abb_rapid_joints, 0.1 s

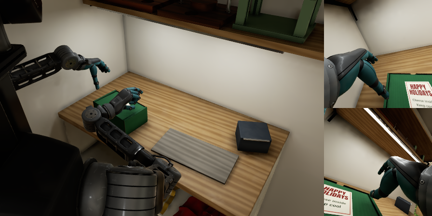R joints 41 12 -58 89 125 100 -97, 644 -149 142, 65 -54 -54, 33 -44 84, 40, tips 15 9 124, 15 84 126, 6 44 74, -10 40 66. L joints 83 21 -78 67 60 -50 46, 749 26 178, 14 -29 -95, -97 15 -19, 96, tips 15 13 123, 22 -106 124, 5 -106 126, -12 -107 122. Torso joints 425. Base. Camera -261 -339 778, 80 7 -60, 9 -100 0
T_ROB_R: MoveAbsJ [41.5,12.1,-57.5,88.9,124.6,99.9,-97.0], vmax, fine, tool0;
T_ROB_R: g_MoveTo 40.0;
T_ROB_R: Set_thumb [14.8,9.0,124.1];
T_ROB_R: Set_index [14.7,84.2,125.5];
T_ROB_R: Set_middle [6.5,43.8,74.1];
T_ROB_R: Set_ring [-9.9,39.9,66.1];
T_ROB_L: MoveAbsJ [82.8,20.9,-77.6,66.8,59.6,-49.6,46.3], vmax, fine, tool0;
T_ROB_L: g_MoveTo 96.0;
T_ROB_L: Set_thumb [14.8,12.5,122.9];
T_ROB_L: Set_index [21.6,-106.3,124.0];
T_ROB_L: Set_middle [4.6,-105.9,125.7];
T_ROB_L: Set_ring [-12.2,-107.1,122.0];
Set_torso [424.6];
Set_base [0.0,0.0,0.0];

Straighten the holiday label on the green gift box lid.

T_ROB_R: MoveAbsJ [40.9,14.3,-56.7,93.1,124.9,100.5,-99.1], vmax, fine, tool0;
T_ROB_R: g_MoveTo 39.7;
T_ROB_R: Set_thumb [15.0,9.1,124.2];
T_ROB_R: Set_index [14.5,84.3,125.4];
T_ROB_R: Set_middle [6.5,43.7,74.3];
T_ROB_R: Set_ring [-9.9,39.9,65.4];
T_ROB_L: MoveAbsJ [82.8,20.8,-77.6,66.8,59.6,-49.6,46.4], vmax, fine, tool0;
T_ROB_L: Set_thumb [14.8,12.5,123.0];
T_ROB_L: Set_index [21.6,-106.4,124.3];
T_ROB_L: Set_middle [4.3,-106.0,124.8];
T_ROB_L: Set_ring [-12.5,-106.3,121.2];
